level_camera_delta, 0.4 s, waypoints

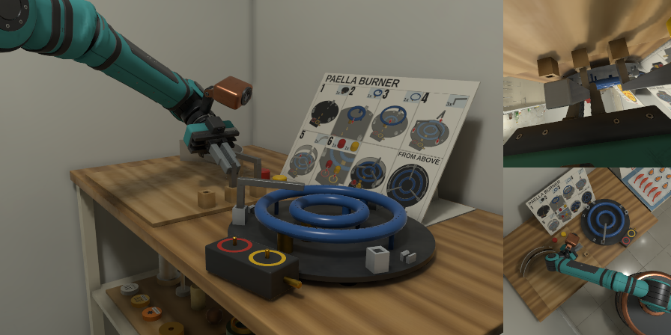R -44 242 964, 48 54 -69, 82 0 57, 12. Camera 327, 0 25 97, 100 0 0

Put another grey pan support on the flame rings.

R511421497501492500488
